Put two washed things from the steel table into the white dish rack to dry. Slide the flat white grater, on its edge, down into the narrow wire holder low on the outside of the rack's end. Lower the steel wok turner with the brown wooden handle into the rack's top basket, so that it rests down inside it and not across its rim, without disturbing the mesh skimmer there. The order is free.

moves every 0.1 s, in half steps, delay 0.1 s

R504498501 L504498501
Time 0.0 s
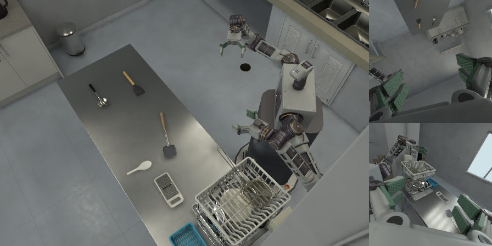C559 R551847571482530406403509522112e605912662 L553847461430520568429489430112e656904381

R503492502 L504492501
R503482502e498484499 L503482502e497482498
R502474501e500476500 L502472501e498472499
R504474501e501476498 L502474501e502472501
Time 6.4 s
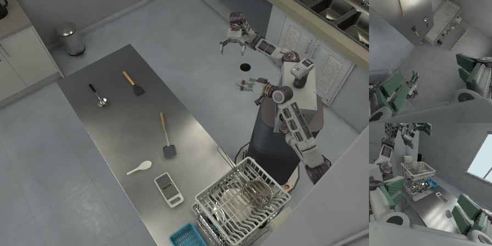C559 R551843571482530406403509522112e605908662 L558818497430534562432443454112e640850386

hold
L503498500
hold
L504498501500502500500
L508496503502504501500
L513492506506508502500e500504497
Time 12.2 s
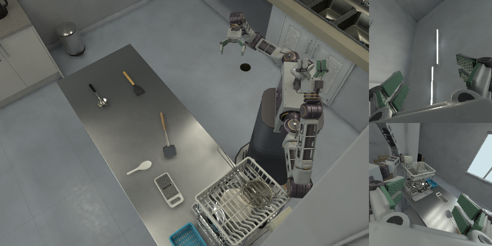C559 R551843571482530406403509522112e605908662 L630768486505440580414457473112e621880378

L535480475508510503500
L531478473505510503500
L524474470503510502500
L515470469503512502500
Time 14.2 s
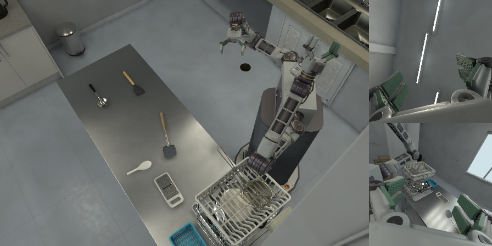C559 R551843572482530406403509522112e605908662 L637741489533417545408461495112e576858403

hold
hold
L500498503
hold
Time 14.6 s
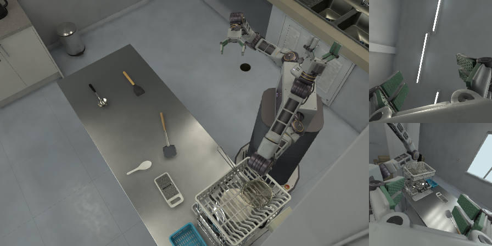C559 R551843571481530407403509522112e605908662 L637741488533417545408461495112e576858403

hold
hold
L488490499506504499460
L469480502510508497460e450506546
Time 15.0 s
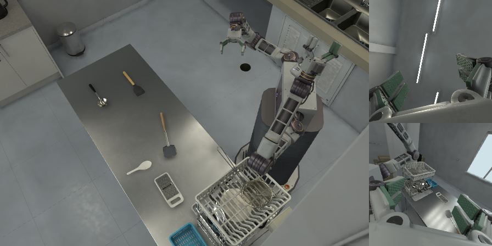C559 R551843572482530406403509522112e605908662 L636741488534417544408460495112e574858405

L442472506513514495460e435512564
L423466504519518494460e430518575
L408468501523520489477e431526581
L405474496524520487500e434534586
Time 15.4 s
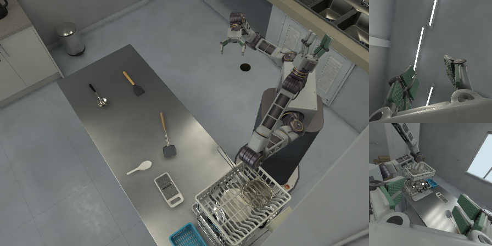C559 R551843571481530407403509522112e605908662 L625736488534412533407464500060e564860415

L404480486525520486500e435546591
L403486481527520482500e440552595
L402494472527518480500
L400500468525518479500
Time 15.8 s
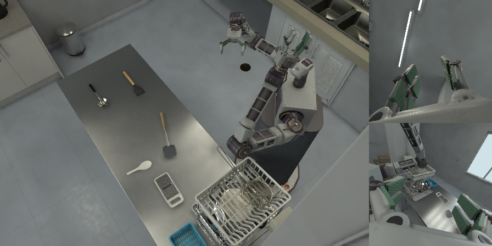C559 R551843572482530406403509522112e605908662 L601732486525404510403476509057e550870436

L401506464526516477500
L401512459526516477500
L402518458525516476500
L404522456523516475500
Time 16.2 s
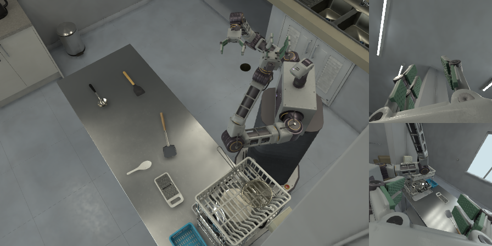C559 R551843572481530406403509522112e605908662 L579734479509401490402489518057e545880448

L406526456523514475500e493544524
L406530453524514473500
L408536454524512473500
L409540455521512473500
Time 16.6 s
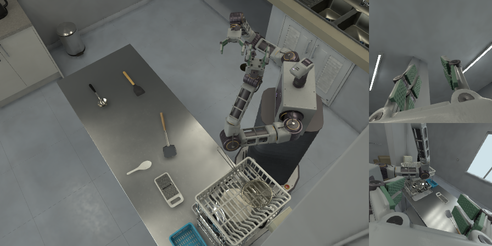C559 R551843572481530406403509522112e605908662 L558740470488404475404504528057e544889453

L409544455521512473500e501534506
L411548456521512473500e502532497
L415552454521510473500e502534504
L416556455521510473500e502536511
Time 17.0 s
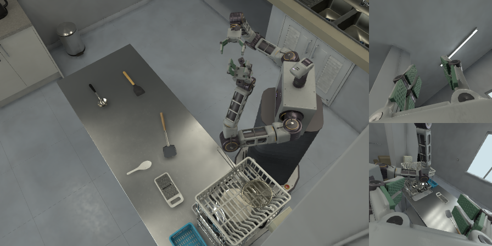C559 R551843572481530406403509522112e605908662 L540748462470412464408516536057e544894453

L418558459521510473500
L421562459523510475500
L423566460523510475500
L425570461522508472500
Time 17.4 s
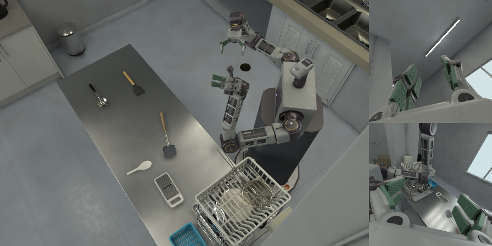C559 R551843572482530406403509522112e605908662 L522761453452425455415526546057e544901455

L429572462521508473500
L432574461523508475500
L436578459525508476500
L439580462525506476500
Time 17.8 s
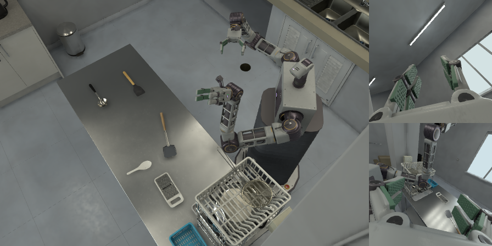C559 R551843572482530406403509522112e605908662 L505777445436444448424534556057e545908459

L442582461526504477500
L445584461526504477500
L447586460526502477500
L450588460528500478500
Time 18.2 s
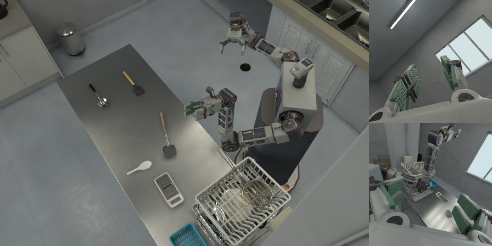C559 R551843572482530406403509522112e605908662 L490797436425469442434535566057e547915463

L455590460528498481500
L458592463528496481500
L461596465528494481500
L463596466528494481500e507518510
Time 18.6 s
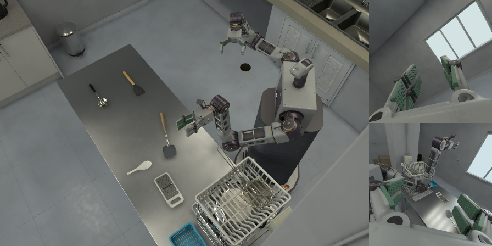C559 R551843572482530406403509522112e605908662 L480817428423492437438530572057e549920467

L465598470528492481500e507518507
L469600471527490482500
L470602476526490481500
L471602479524492480500
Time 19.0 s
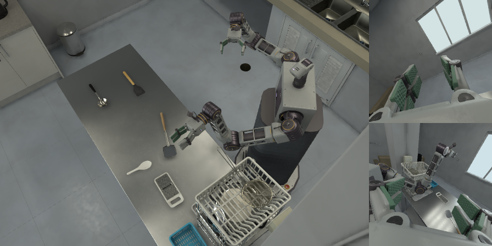C559 R551843572481530406403509522112e605908662 L472839422427515433437524574057e551924469

L474602484523492482500
L478604487520492482500
L478604489518492481500
L481604489517494480500
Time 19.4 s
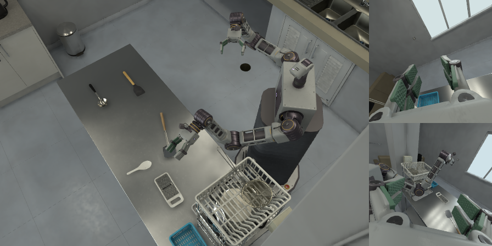C559 R551843572482530406403509522112e605908662 L465862419434535433436521574057e553929471

L483606490516496482500
L484606488516498482500
L486606488516500482500
L490606486514502483500
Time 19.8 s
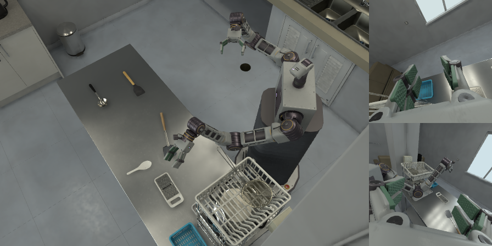C559 R551843572482530406403509522112e605908662 L461885417442551436437521575057e556934472

L494606484515502486500
L497606483515502486500
L499606480515502486500
L503606478515504486500
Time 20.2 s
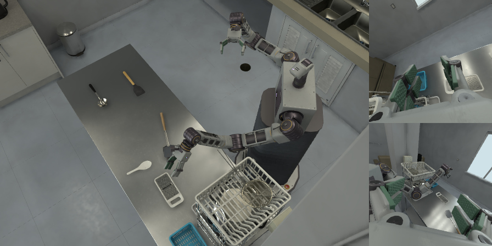C559 R551843572482530406403509522112e605908662 L459905414447562442440520577057e559938472

L507604476515504489500
L511604474515504489500
L515604472515504489500
L518600471516504492500
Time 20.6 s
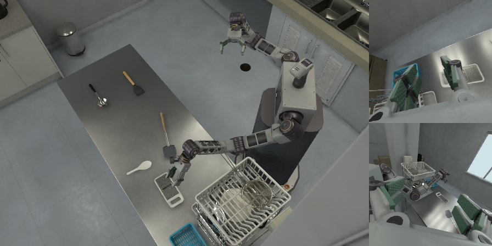C559 R551843572482530406403509522112e605908662 L460931409452574452444517581057e564946470

L520592472515504493500
L521580473515502493500
L518558478511502495500
L512538486507502497500
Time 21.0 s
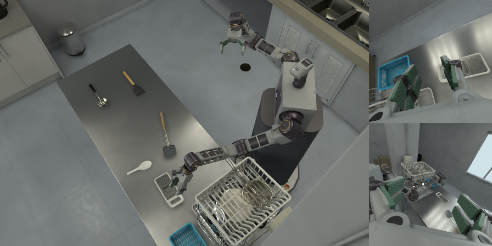C559 R551843571482530406403509522112e605908662 L463950403455581462447511584057e568950468

L509518494
hold
hold
L502496501
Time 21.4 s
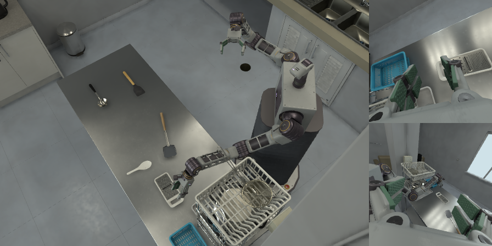C559 R551843571482530406403509522112e605908662 L464955401456582463448509585057e569951468

hold
Le487486518
Le481476538
Le478470545
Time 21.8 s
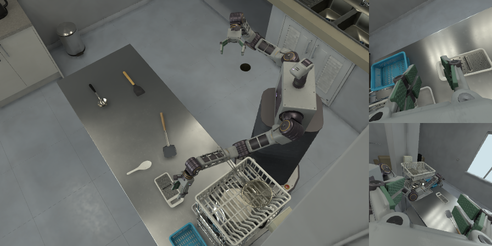C559 R551843571482530406403509522112e605908662 L464955401456582464448509585057e568949472

Le479470544
L503496500500498500500e480468542
L503496500e479466539
L503496500500500500500e484472530
